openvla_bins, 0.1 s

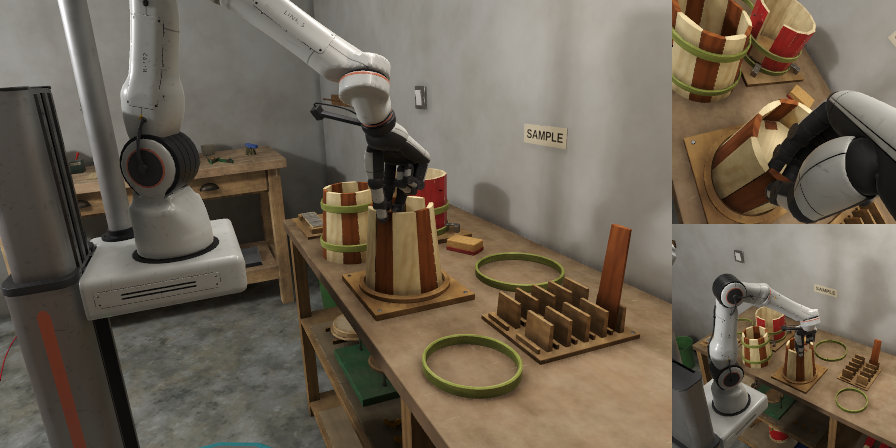R 106 -25 1029, -1 97 23, 57 -18 80, 4, tips 21 52 177, 33 78 178, 9 77 178, -14 61 79, -31 59 72. Base. Camera 494, -8 -95 -30

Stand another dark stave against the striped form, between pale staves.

127 129 128 128 128 128 0 127 122 130 129 131 129 128 131 130 128 128 128 128 128 128 128 128 128
